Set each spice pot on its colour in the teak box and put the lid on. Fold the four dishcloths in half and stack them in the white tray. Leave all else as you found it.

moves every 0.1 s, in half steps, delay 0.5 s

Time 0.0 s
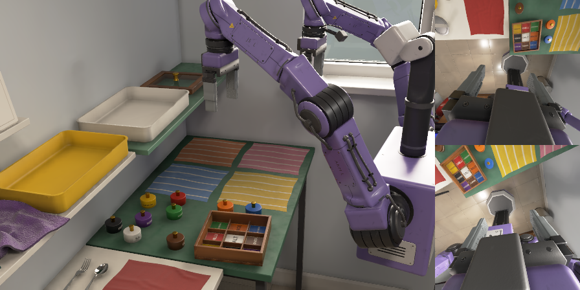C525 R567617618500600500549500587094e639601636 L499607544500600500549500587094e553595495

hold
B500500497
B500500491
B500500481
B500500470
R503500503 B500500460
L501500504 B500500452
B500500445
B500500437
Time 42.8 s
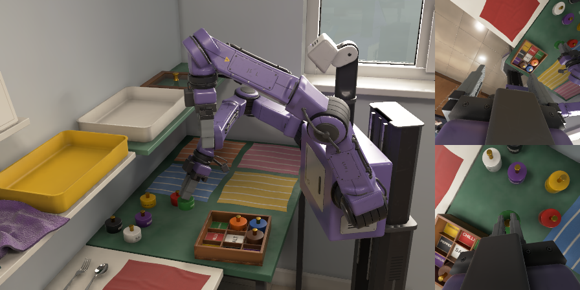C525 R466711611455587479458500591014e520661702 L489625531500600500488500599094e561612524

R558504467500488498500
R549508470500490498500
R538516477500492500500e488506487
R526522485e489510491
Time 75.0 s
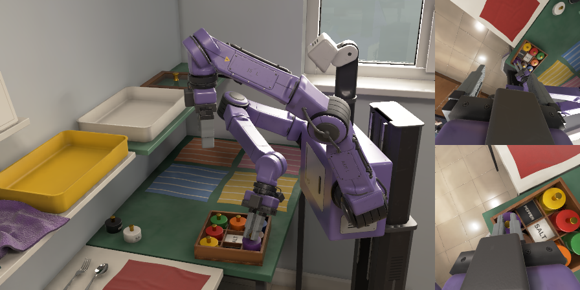C525 R516716557468582452416500555014e507652661 L489625531500600500488500599094e561612523

R500514502
R500514502
R500514500
R500514500
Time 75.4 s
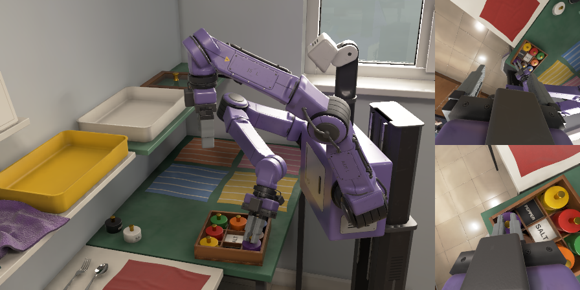C525 R516719557468582452416500555014e507653660 L489625531500600500488500599094e561612523

R500512500
R500500500
hold
hold
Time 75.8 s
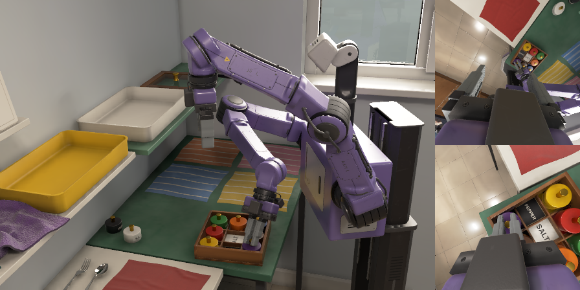C525 R516722557468582452416500555014e506655660 L489625531500600500488500599094e561612523

hold
hold
hold
R500500500500500498512
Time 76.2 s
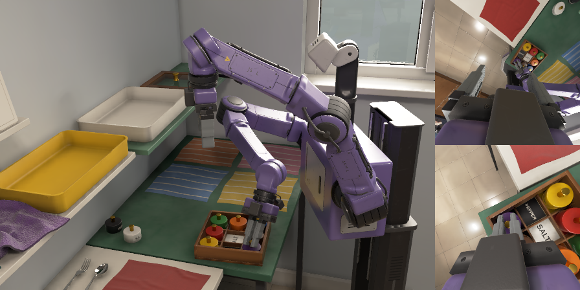C525 R516723557468581452416500555014e506656660 L489625531500600500488500599094e561612523

hold
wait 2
R500488500
R500476500
R490462503500502500500
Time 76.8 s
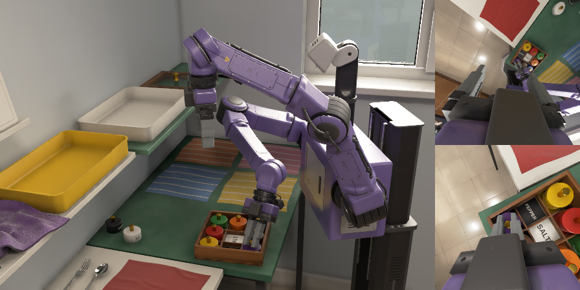C525 R516723557468582452416500555026e506656659 L489625531500600500488500599094e561612523

R477456509502504500500
R452460518502510500500e506488532
R427470527500514500500e505498540
R406486536500520500500e502510546
